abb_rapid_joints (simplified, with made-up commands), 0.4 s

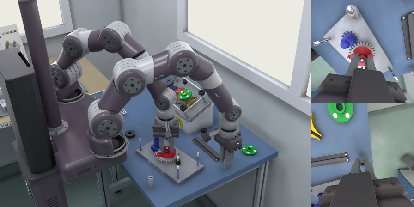R joints 18 33 31 84 0 31 -19, 458 -320 41, 0 0 -100, 1 -100 0, 17. L joints -55 34 27 86 -1 33 109, 302 -158 55, 1 1 -100, 79 -61 0, 25. Torso joints 665. Base. Camera -290 -1153 998, 41 74 -54, 86 -51 -4
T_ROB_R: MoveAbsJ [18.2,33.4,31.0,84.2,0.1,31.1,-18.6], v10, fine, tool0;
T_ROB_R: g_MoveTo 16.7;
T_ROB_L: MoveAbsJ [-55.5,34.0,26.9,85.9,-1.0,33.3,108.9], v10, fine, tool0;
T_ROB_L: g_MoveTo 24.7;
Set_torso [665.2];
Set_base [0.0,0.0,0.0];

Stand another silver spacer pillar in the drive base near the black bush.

T_ROB_R: g_MoveTo 0.0;
T_ROB_L: MoveAbsJ [-55.4,33.7,27.1,86.2,-0.8,32.7,108.6], v10, fine, tool0;
T_ROB_L: g_MoveTo 35.7;
Set_base [0.2,0.0,0.0];
